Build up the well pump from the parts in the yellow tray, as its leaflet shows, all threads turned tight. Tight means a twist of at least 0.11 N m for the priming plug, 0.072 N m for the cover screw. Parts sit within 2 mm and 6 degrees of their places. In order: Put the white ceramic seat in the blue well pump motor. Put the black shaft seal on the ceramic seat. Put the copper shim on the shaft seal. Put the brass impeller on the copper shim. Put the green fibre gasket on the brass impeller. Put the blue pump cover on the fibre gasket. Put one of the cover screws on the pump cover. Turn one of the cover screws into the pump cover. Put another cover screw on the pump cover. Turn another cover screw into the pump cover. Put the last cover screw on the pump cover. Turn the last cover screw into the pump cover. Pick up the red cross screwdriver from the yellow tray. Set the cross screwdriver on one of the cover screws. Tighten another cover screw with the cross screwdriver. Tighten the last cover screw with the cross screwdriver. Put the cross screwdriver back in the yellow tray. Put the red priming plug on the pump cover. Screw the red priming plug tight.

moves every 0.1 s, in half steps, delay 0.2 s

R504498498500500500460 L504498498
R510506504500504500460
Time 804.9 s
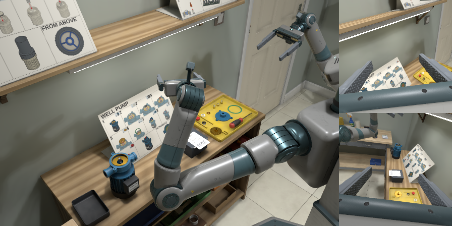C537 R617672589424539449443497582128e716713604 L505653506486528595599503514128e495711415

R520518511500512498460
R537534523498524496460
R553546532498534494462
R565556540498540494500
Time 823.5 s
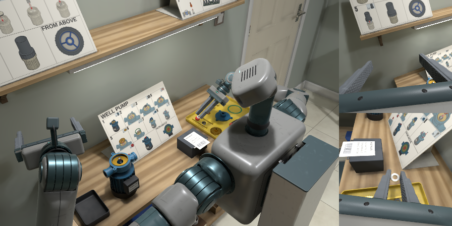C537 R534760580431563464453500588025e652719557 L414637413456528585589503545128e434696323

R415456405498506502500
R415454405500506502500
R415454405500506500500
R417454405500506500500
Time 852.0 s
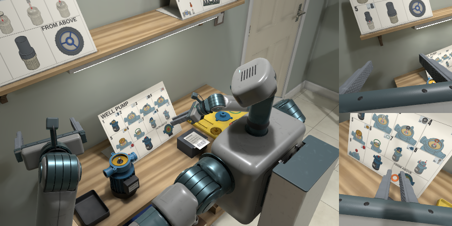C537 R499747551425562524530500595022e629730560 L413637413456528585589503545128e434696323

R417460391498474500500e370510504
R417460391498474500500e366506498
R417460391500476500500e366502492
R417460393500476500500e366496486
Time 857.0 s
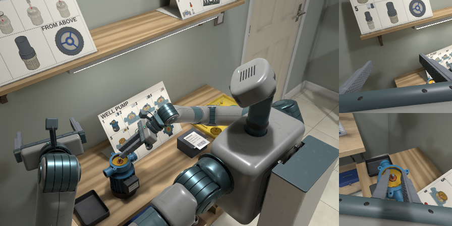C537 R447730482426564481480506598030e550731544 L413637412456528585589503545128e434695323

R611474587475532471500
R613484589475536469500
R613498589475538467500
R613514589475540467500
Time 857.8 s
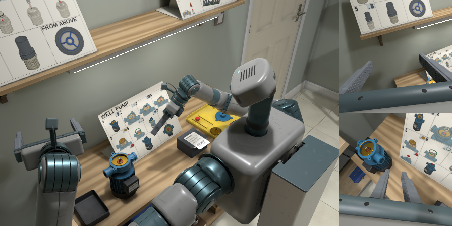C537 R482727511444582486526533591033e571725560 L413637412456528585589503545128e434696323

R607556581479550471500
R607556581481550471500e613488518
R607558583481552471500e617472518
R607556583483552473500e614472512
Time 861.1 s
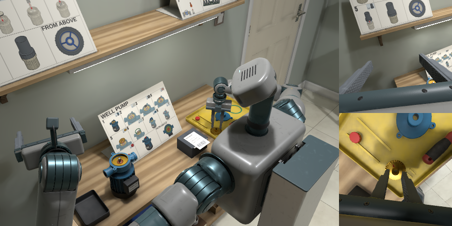C537 R561776575500600500598500479033e645715562 L414637413456528585589503545128e434696323

R502532500
R502522500
hold
R502500500502500500500
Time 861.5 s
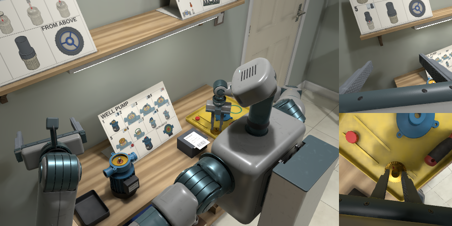C537 R561781576500600500598500479033e645717561 L414637413456528585589503545128e434696323

R502498500502500500484
hold
hold
hold
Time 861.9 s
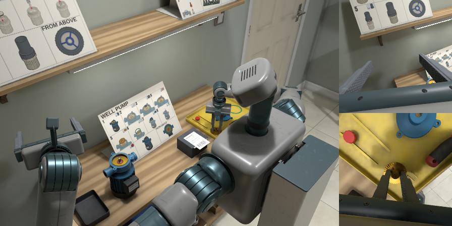C537 R562782576500600500598500479021e645717561 L414637413456528585589503545128e434696323

R500498500500500500493
hold
hold
R502498498
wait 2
R502482500
R502464498500498500500
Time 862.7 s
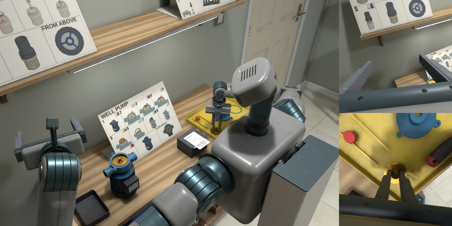C537 R561782576500600500598500479022e645717561 L414637413456528585589503545128e434696323

R498442496500486500500
R494428486500470500500
R477418463500452500500
R462412439500442500500e459480525
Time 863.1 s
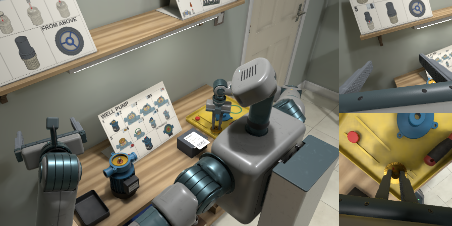C537 R561778576500600500598500481022e645715562 L414637413456528585589503545128e434696323

R449412420498434500500e443466536
R443414410498430500500e433448542
R441416406498428500500e425432546
R441416406498424500500e417426545
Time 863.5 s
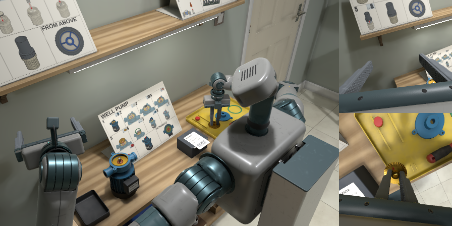C537 R556763567500600501599500512022e639711566 L414637413456528585589503545128e434696323

R441414406498422500500e405424541
R441414406498420500500e399414537
R441416404498418500500e393412531
R441416404498416500500e391406525
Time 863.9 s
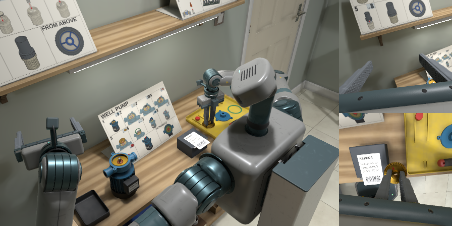C537 R546749551500600501585500553022e626700573 L413637413456528585589503545128e434696323

R441416404498414500500e380416516
R439416406498412500500e378406508
R435420406498410500500e370416496
R431422406498410500500e368424488
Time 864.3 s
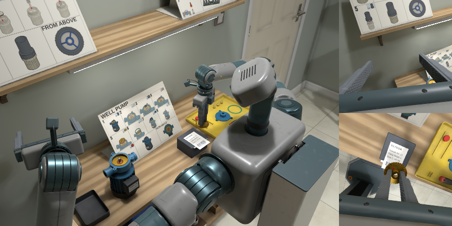C537 R535735535500600500549500587022e607685577 L413637413456528585589503545128e434696323

R425432406498410500500e367422478
R417440409498412500500e365430468
R407452413498412500500
R399460415498412502500e366458452
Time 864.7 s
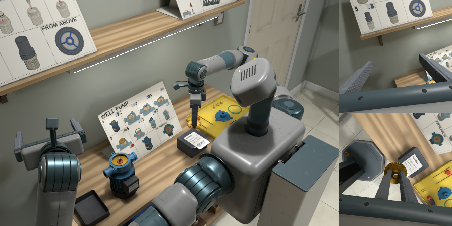C537 R524722519500600500498500600022e584671576 L413637412456528585589503545128e434696323

R393472421498412502500e374458446
R390484427500414502500e378468440
R384496434500414502500
R380508440500416502500
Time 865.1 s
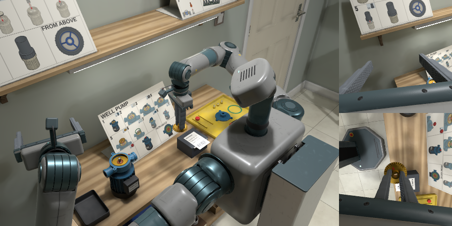C537 R507715505501600499449501586022e561662568 L413637412456528585589503545128e434695323

R378518446500418502500
R378526452500420502500
R377530456498422504500
R377532458498426504500
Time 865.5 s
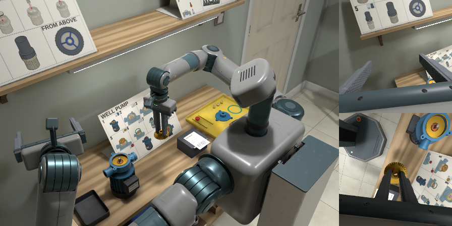C537 R486716494502600500414502550022e541662556 L413637412456528585589503545128e434695323

R377534458500430504500
R377536460500432502500
R383536462500436502500
R397538467500442504500
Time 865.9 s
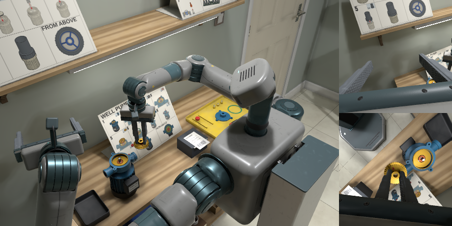C537 R465722486501600499400501508022e526667543 L413637412456528585589503545128e434695323

R427540478500460504500
R460540489
R484528499
R496514500500498502500
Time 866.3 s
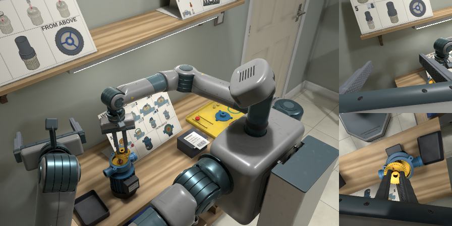C537 R447728479501600499403501474022e515670529 L413637412456528585589503545128e434695323

hold
hold
hold
hold
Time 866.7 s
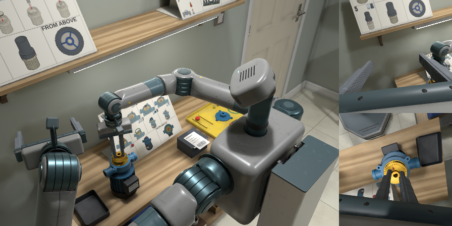C537 R444732479500600499404500471022e514672528 L413637413456528585589503545128e434695323

hold
R506496502
hold
R506496502
hold
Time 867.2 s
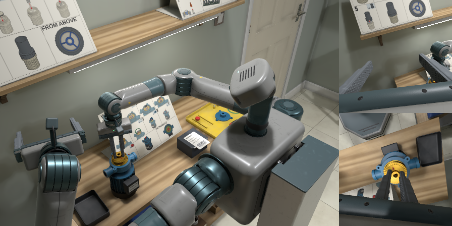C537 R444732479500600500404500471022e514672528 L413637412456528585589503545128e434695323

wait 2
R504498500500504500500
R502502502500508500500
R502506502500510500500
R502510500500508500500
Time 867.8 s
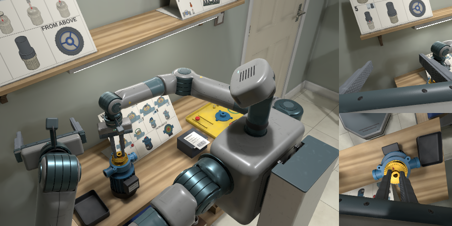C537 R444732479500600500404500471022e514672528 L413637412456528585589503545128e434695323

R502510500
R502510500
R502510500
R504512500
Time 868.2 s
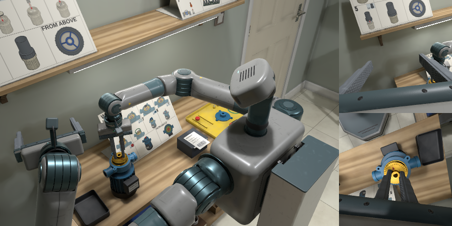C537 R444734479501600499403500476022e514673528 L413637412456528585589503545128e434695323

R504512500
R504512500
R504512500
R504512500
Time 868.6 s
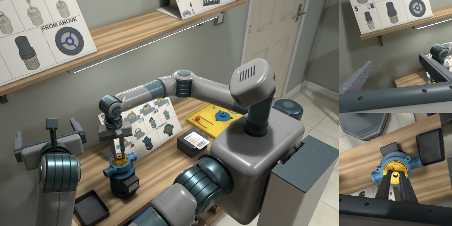C537 R444736479500600500403500476022e514675528 L413637412456528585589503545128e434695323

R504508500
hold
hold
R504500500500502500510
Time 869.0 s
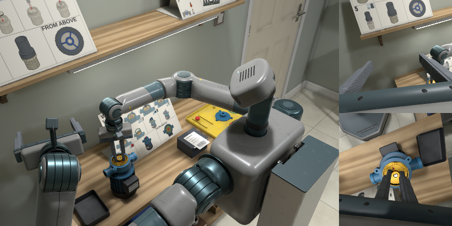C537 R444739479500600499403500476022e514676528 L413637412456528585589503545128e434695323

R504500500500502500509
hold
hold
hold
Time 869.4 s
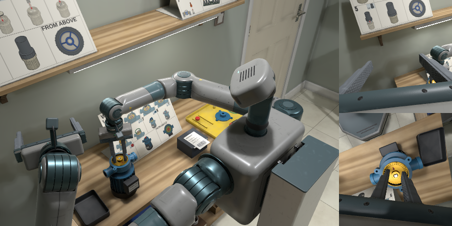C537 R444739479500600499403500477031e514676529 L413637412456528585589503545128e434695323

hold
R502480500
R506464504502502500500
R527454523504512500500
R551456544508528498500
R578468572512542498500
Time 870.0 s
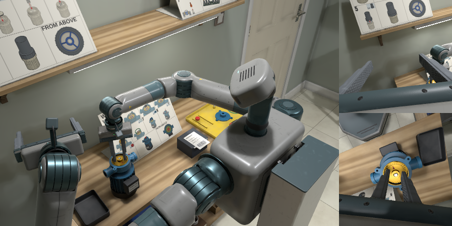C537 R444737479500600500403500477031e514675528 L413637412456528585589503545128e434695323

R595480587516552496540
R605494597518558495540
R607502599518562497540e570464572
R607512597520564499533e576458570
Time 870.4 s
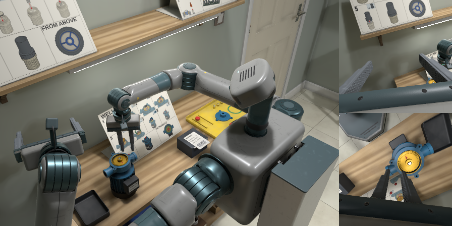C537 R455731489502600506400502498033e521670538 L413637412456528585589503545128e434695323

R607518597520566501500
R607524597520570503500
R607526597522572505500
R607528597522572507500
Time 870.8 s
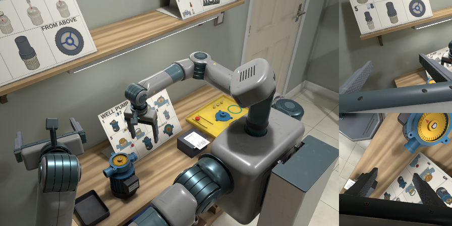C537 R472733506506599515406500534097e534664551 L413637412456528585589503545128e434695323

R605528597524572509500
R605528597524574511500e584500549
R605528597526576513500e581480541
R605528597526576515500e585478539
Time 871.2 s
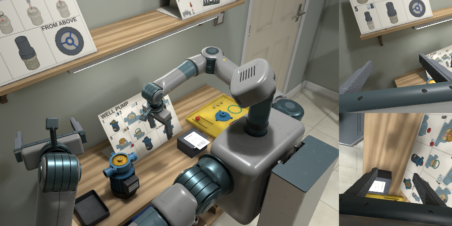C537 R490738523510596525429489569097e548665561 L413637412456528585589503545128e434695323

R605528595527576519500e585490535
R605528595529574521500
R605528595529574523500
R605528597529574525500
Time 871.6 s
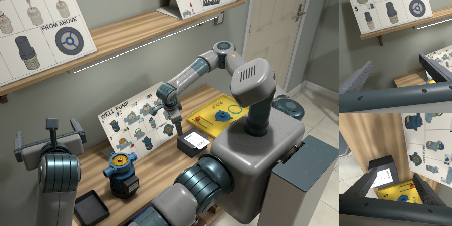C537 R507743540514593534467472590097e563662569 L413637412456528585589503545128e434696323

R605528597531574525500
R605528595531572527500e601526523
R605526595533570529500e603524519
R605526595533570531500
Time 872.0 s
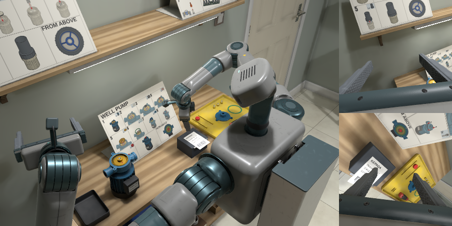C537 R524748557518589542513455589097e580666575 L413637412456528585589503545128e434696323

R605526595535568533500
R605528595535566533500
R605528595535562535500
R605526597535560535500e608532493
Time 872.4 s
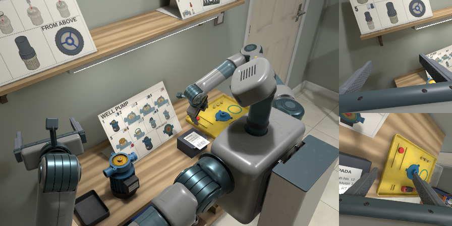C537 R541753573521584550555447565097e598671578 L413637412456528585589503545128e434696324

R607528595535558535500e608528489
R605526595535556537500e604528483
R605526595535552537500e601528479
R603526595535550537500e597528475
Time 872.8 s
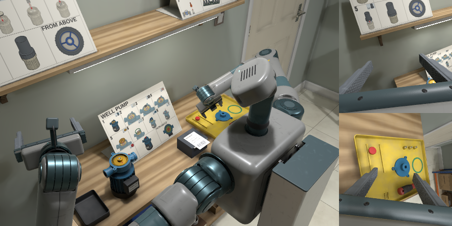C537 R559758590525578558583452529097e617677577 L413637412456528585589503545128e434696323

R605526595535548535500e591528473
R603526595535544535500e585524471
R603528593535540535500e575520472
R593528585533536533500
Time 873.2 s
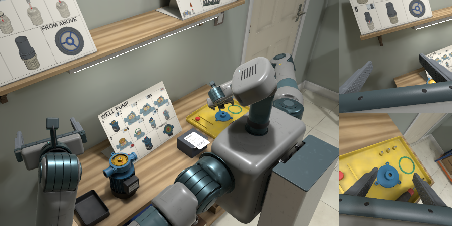C537 R576762606528571565595470493097e635681573 L414637413456528585589503545128e434696324

R580532572529532531500
R556538548521522521500
R533540527512512512500
R512528512
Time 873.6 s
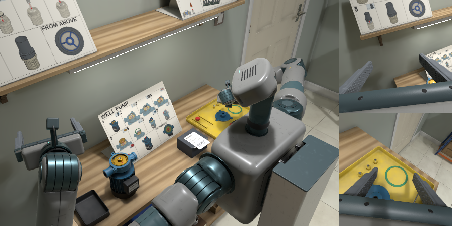C537 R592768622530564571594493467097e646685569 L414637413456528585589503545128e434696323

R504514504
hold
hold
hold
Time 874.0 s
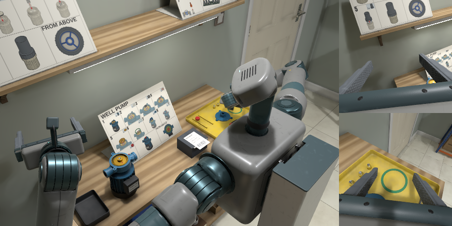C537 R595773626530561573592499462097e647687568 L414637413456528585589503545128e434696323

hold
hold
R498500498
hold
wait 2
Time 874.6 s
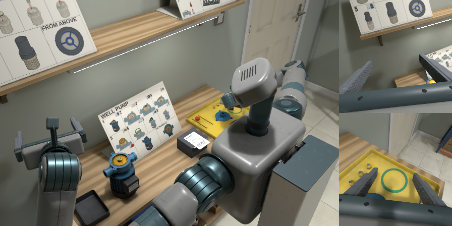C537 R595773625530561573593499462097e647687568 L414637413456528585589503545128e434696323

R502498498
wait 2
R506514506
R510530512
R512538514502500502500
R510536512
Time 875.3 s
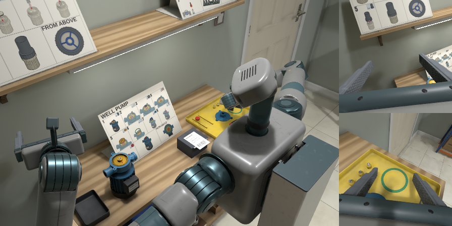C537 R596775626530561573592499462097e647688568 L414637413456528585589503545128e434696323

R508528508
R504522504e490502504
R502514500
hold
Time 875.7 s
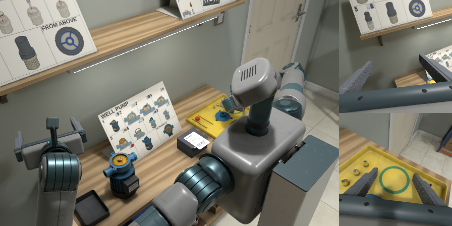C537 R597781628530561573592500462097e646690569 L414637413456528585589503545128e434696323

hold
hold
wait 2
R502500500500500500486
hold
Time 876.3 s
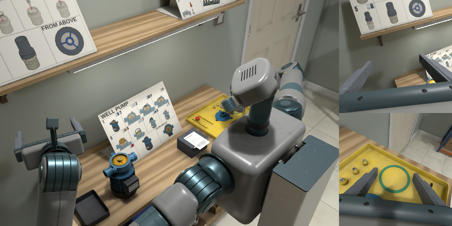C537 R597782628530561573592500462097e644690569 L414637413456528585589503545128e434696323

hold
R502500500
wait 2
R502500500500500502512
hold
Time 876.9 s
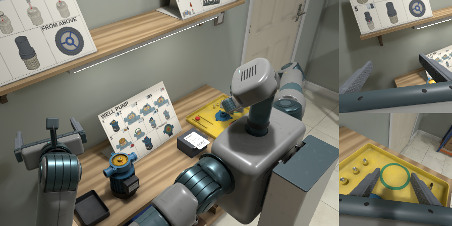C537 R597782628530561573593500462084e644690569 L414637412456528585589503545128e434696323

hold
hold
R500488500
R500468500
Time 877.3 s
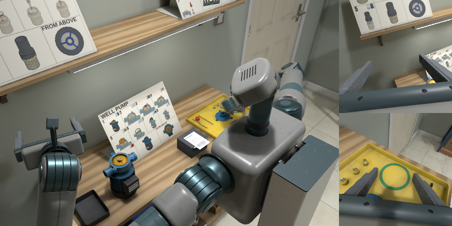C537 R597782628530561573592500462096e644690569 L414637413456528585589503545128e434696323

R498452494
R496452484
R495464480
R496480486500500500500
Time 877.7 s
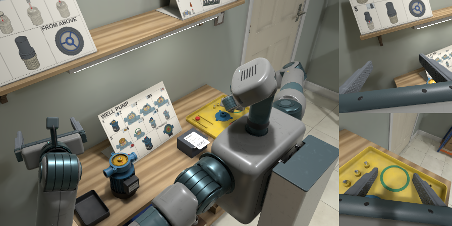C537 R597778628530561573593501462096e646689569 L414637413456528585589503545128e434696323

hold
hold
R502498500
hold
